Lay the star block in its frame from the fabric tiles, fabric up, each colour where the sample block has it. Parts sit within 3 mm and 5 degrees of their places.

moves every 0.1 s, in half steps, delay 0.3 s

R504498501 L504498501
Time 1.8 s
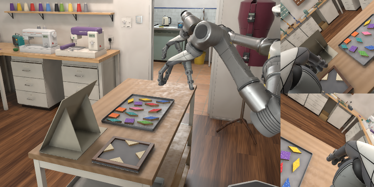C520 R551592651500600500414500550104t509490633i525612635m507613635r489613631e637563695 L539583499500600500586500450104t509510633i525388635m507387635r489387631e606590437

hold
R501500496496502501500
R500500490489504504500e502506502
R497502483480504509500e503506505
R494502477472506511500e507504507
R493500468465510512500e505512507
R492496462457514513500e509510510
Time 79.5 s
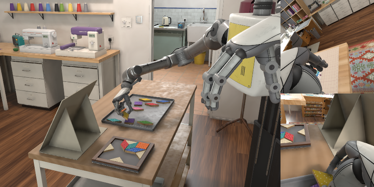C520 R482651571529588463422500438015t516528623i518572624m507548571r489546563e565588639 L547543359500600500599500515104t509510633i525388635m507387635r489387631e639550352

R492496395500476500500
R492498395500474500500
R492498395500474500500t500504499i501496498
R492500395500476500500t500505499i501495498r500500499e434506422
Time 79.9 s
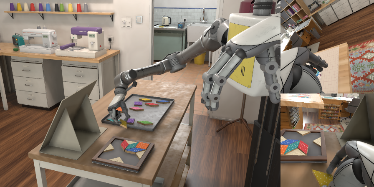C520 R480651547535588469435500424015t516528622i518572624m507547573r489545565e552594627 L547543359500600500599500515104t509510633i525388635m507387635r489387631e639550352

R491500399500478502500t500506499i501494498m500501499
R493500412500480502500m500501498r500501498
R496502426500482502500
R497506447500486502500m500500498
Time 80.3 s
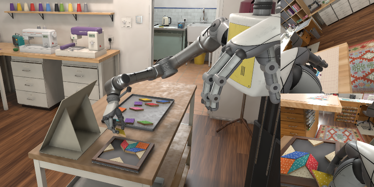C520 R478651524542588477450500413015t516528622i518572624m507547573r489545565e538597611 L547543358500600500599500515104t509510633i525388635m507387635r489387631e639550352

R498508463500490502500
R499504482
R501500496500498500500i501495498r500500499
R502498502t500504499i500496499m500500501r499500500
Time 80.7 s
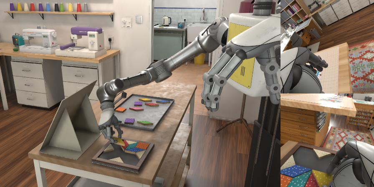C520 R477652508544588483463500407015t516528623i518571624m507548571r489546563e529597596 L547543358500600500599500515104t509510633i525388635m507387635r489387631e639550352

Rm500500502r500499501
Rm500499503r500499502
Ri501496498
R501498504
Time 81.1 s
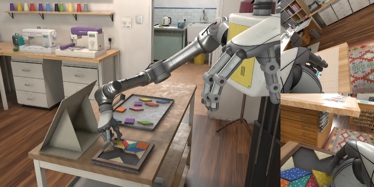C520 R477653505544588484465500406015t516528623i518572624m507548570r489546562e528597593 L547543359500600500599500515104t509510633i525388635m507387635r489387631e639550352

hold
R501498504
hold
hold
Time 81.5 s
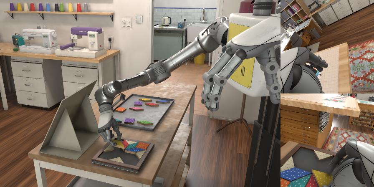C520 R477653505544588484465500406015t516528623i518572624m507547573r489545564e528597593 L547543358500600500599500515104t509510633i525388635m507387635r489387631e639550352

hold
R500500502498502498500
R495504503495506493500
R495506505495506493500
R499506504497502495500
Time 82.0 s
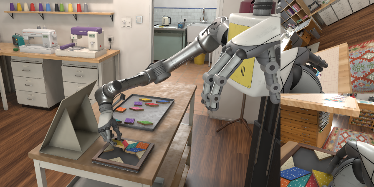C520 R476653505544588484465500406015t516528623i518572624m507547573r489545564e528597593 L547543358500600500599500515104t509510633i525388635m507387635r489387631e639550352

R504506503
R506504499
R508504499
R506504501
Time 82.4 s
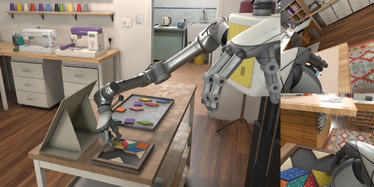C520 R476654506548586480463499407015t516528623i518572624m507547573r489545564e528598592 L547543358500600500599500515104t509510633i525388635m507387635r489387631e639550352

R502506502
R500506502
R500506502
R502506502
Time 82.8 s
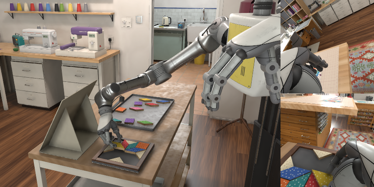C520 R476656505548586480463499407015t516528623i518572624m507547573r489545564e528599592 L547543358500600500599500515104t509510633i525388635m507387635r489387631e639550352

hold
hold
hold
Rt500502499i500498499
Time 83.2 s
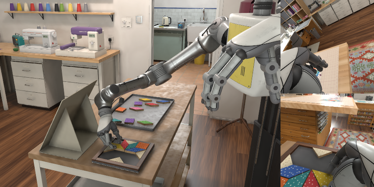C520 R476657505548586480462499407015t516528623i518571624m507547573r489545564e528599591 L547543358500600500599500515104t509510633i525388635m507387635r489387631e639550352

Rt500501500i500499500
Rt500499500i500501500
hold
Rt500498500i500502500
Rt499496500i499505500m500500503r500499503
Rt499493500i499508500m500500505r500499505
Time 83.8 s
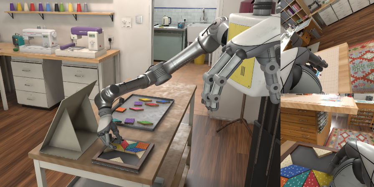C520 R476657505548586480463499407015t516528623i518572624m507547573r489545564e528599591 L547543358500600500599500515104t509510633i525388635m507387635r489387631e639550352

Rm500500505r500499505
Rm500500504r500500504
hold
R502492502
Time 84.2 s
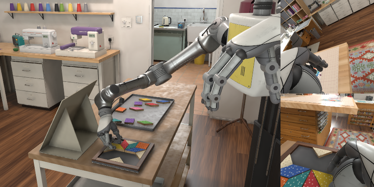C520 R476657505548586480463499407022t515524623i517577624m507547576r489544567e528599591 L547543358500600500599500515104t509510633i525388635m507387635r489387631e639550352

R502482502
R504474513500502500500
R510472534
R516478560500504500500
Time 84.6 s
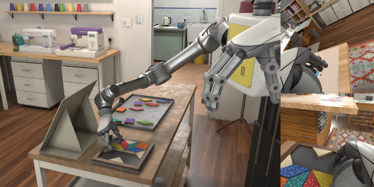C520 R476657505548586480463499407027t515520623i517580624m507547580r489544571e528599591 L547543358500600500599500515104t509510633i525388635m507387635r489387631e639550352

R519484580500506502500
R522492595
R525496602500504500500
R525498604500506498500
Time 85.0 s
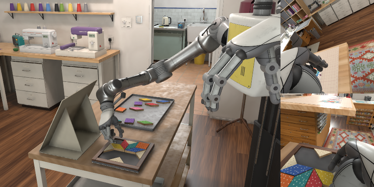C520 R478652512547586480461500408027t515520623i517581624m507547580r489544571e531598599 L547543358500600500599500514104t509510633i525388635m507387635r489387631e639550352

R525498606500506498500e543476568
R525498606500504500500
R525498606500504500500
R525500606500506500500
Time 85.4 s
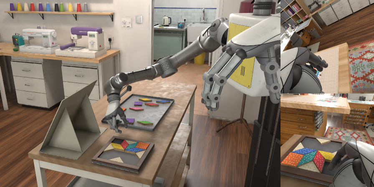C520 R482651533545587478457499410027t515520623i517581624m507547580r489544571e541596616 L547543359500600500599500514104t509510633i525388635m507387635r489387631e639550352

R525500606500506500500
R527500606500506498500
R527500604500504498500
R525500604500504500500
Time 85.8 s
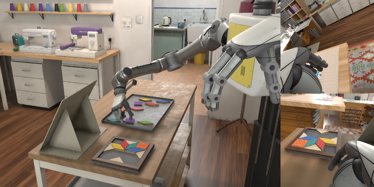C520 R487651556543587476453499412027t515520623i517581624m507547580r489544571e551590630 L547543359500600500599500515104t509510633i525388635m507387635r489387631e639550352

R525498606502506500500
R525498606502506500500
R525500606500504500500
R525500604500504500500e525472522
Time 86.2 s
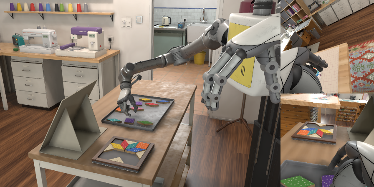C520 R492651579542587474449499414027t515520623i517581624m507547580r489544571e562585639 L547543359500600500599500515104t509510633i525388635m507387635r489387631e639550352

R525500602502506498500
R525498604502506498500
R527498606500504500500
R525500604502504500500
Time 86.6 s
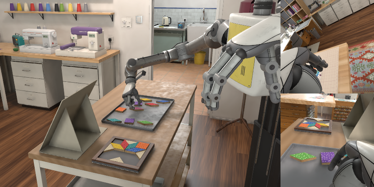C520 R497651602540587473446499416027t515520623i517581624m507547580r489544571e569579646 L547543359500600500599500515104t509510633i525388635m507387635r489387631e639550352

R525500604502506500500
R525500604502506500500
R525502602502504500500
R523502591502504498500
